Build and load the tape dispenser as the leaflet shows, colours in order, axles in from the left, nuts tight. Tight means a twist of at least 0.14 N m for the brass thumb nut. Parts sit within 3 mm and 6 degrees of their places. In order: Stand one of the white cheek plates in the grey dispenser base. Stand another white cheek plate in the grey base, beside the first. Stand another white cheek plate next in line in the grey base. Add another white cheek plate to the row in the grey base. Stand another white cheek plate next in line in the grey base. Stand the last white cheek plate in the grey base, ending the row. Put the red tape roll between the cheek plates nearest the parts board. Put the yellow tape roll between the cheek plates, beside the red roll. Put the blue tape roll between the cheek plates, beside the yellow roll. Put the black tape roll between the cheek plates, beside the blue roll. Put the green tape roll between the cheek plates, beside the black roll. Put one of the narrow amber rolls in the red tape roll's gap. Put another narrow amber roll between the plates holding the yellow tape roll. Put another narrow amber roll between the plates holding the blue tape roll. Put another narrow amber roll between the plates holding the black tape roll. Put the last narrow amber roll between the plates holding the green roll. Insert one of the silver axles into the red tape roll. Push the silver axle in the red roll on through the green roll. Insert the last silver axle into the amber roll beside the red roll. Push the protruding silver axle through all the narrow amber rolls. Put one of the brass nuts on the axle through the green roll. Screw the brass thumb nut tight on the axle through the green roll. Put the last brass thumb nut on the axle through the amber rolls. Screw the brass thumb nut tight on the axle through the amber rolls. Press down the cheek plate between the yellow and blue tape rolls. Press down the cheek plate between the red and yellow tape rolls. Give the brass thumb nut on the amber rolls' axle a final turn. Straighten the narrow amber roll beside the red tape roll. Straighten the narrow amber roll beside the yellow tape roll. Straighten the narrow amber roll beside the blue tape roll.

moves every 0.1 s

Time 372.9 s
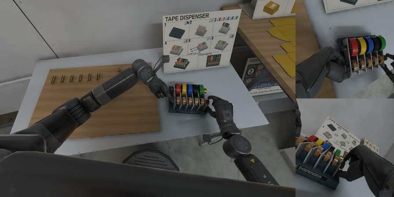C560 R574639324492569572506428569018t515524625i515570625m507544574r490540566l479539559e601611199 L530639330562552442494428430014t515474624i515433626m507457574r490460566l479461560e433609297 E507558

L500501499
R500499502499500500500t500505500i500495500 L500500499501500500500t500496500i501505500
R499497502495500501500t500502500i500495500 L500499499506500500500i500504499
R499496503489500501500t500505499i501496499 L499499499513500499500t500493498i501509497m500500498r500499498l500499498
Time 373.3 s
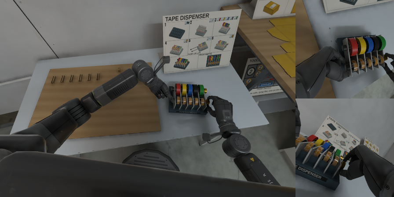C560 R574639324492570571506430571012t515528625i515566626m507544574r490540566l479539559e604610201 L530640329562554443494431428009t515471625i515437626m507457574r490460566l479461560e432609297 E507558

R499497504482500502500t501511497i501492498m500500497r500500497l500500498e560458545 L499498498521500498500t501487496i502514495m500500497r500500497l501500497
R500497505476500502500t502517495i502489496 L499498497527500498500t501486496i502514495m500500497r500500497l501500497
R501498504472500501500t502516495m500500497r500500497l501500497 L499498496530500497500t501485496i502514496m500500497r500500497l501500497
R500497504470500501500t502517495i502488497m500500497r500500497 L498498496533500497500m500500497r500500497
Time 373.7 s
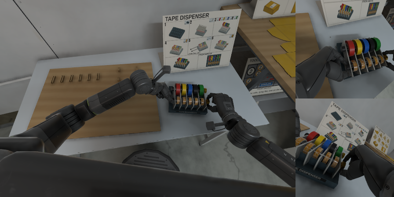C560 R574639325490588546508455589010t515529624i516564625m507544571r490540563l479539557e624593220 L530639329564568465493461408008t515471624i515439625m507456571r490460563l479461556e426612291 E507558

R500497505469500502500t502516496m500500497l501501498 L498499495534500497500m500500497r500500497l500500498
R500497506469500503500m500500497r500500497l500500498 L499500495535500497500m500500497r500500497l500500498
R500498507467500503500m500500497r500500497l500500498 L499501495537499497500
R499499507466500503500 L498501495538499497500i503515495m500500497r500499497l500499498
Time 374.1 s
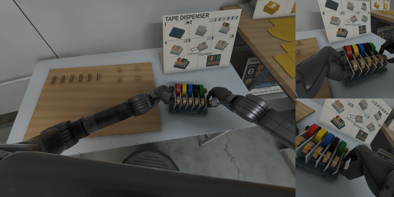C560 R574639325487599503510498600009t516530625i516564625m507544567r490540560l479540554e628586238 L530639329567574502492511401008t516470624i515439626m507456567r491460559l479461554e422619277 E507558

R499499507469499503500i501487496m500500497r500501497l500501498 L498501495535500497500
R498499507473499502500 L499502497531500497500m500500497l500499498
R498500507476500502500t501515495m500500497l500501498 L499502498528499497500t499486496r499499499
R498500505480500502500 L498502497524499498500
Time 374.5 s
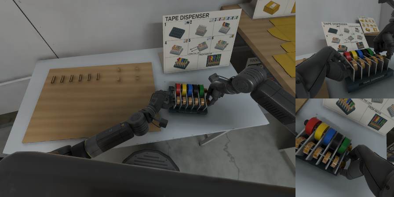C560 R574639325484592464508538592009t515530625i515564625m507544564r490541557l478541552e623588254 L530639328570562534493554416008t516470624i516439626m507456564r490459557l479459552e425627255 E507558

R499500504484500501500m500501498r500501499l500501499 L498503497519500499500m500499499r499499499l500499499e524509453
R499499503490500501500 L499503498511500499500
hold
Rr499501499 L499501500501500500500r500498499
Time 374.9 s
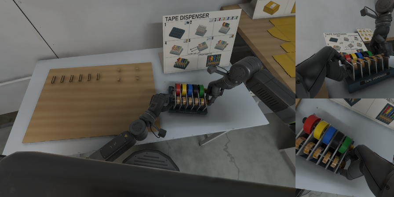C560 R574639326482584450507552585010t515530624i515564625m507545562r490542556l478542551e620589261 L530640328571554545494568427008t516470624i516438626m507455563r490458556l478458551e432629242 E507558

hold
hold
Rt502513496i502489497 L498500500t500489497i501513496
R499498502501500499500t501506499i501496499 L498499500499500500500t500495499i501506499
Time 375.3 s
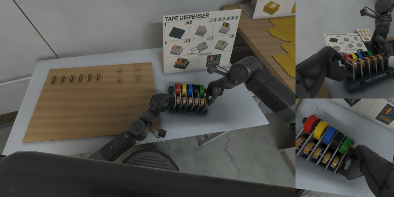C560 R574639326482585450507552585010t515529624i515564625m507545562r490542556l478542551e620589261 L530639328571554545494568427008t516470624i516438626m507455563r490457556l478458551e432629242 E507558

R499497501506500499500t500499500i500501500 L498498502494500500500t500501500i501500500
R499497499511500499500 L499497503487500501500i501499500
R500497497518500499500t500499500i500502500 L499497504479500502500t500502500i500498500e474488554
R500498496523500498500t500498500i500502500 L499498504473500502500t500502500i499498500e478484559
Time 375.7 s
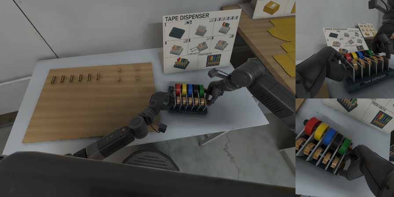C560 R574639326483592463508538592013t515527625i515566625m507545562r490542556l478542551e623588255 L530639328570562535494555417011t516472625i517436626m507455563r490457556l478458551e425627254 E507558

R500498494526500498500t500497500i500504500 L500499504469500503500t500504500i499495500m500500501r500501501e487482557
R499499493530500498500t500497499i500502500 L500499504465500503500t499504499i499496499m500501505r500502503l500501501e495480555
R499499493533501498500i500501500m500500501r500499501l500500501 L500498505462501503500t499502500m499500506r500504504l500502505
R498500493533500498500t500499500m500499505r500499504l501498503 L500499505462501503500t499499500m499500506r500502506l500501504
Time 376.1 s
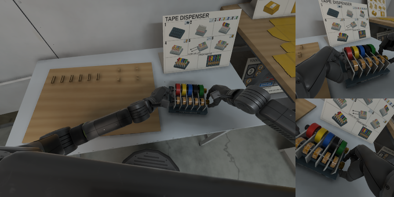C560 R574639325487599504509497600018t515524624i515569625m507545562r490542556l478542551e629586238 L530639329568574502493510401017t515476624i515432626m507456567r490459558l478460552e421619277 E507558

R498500493531500498500i500501500m500499508l500499503 L500499505464501503500m500500502l501501506
R498501494529500498500m500498508r500499507l501498505 L500499504465500503500m500500502r500501503
R498502495528500498500m499500506 L500500505467500503500m500500502r500500502l501501504
R497503496529500498500m499500502r500499505l500500503e467540449 L500501505467501502500r500500502l500500502
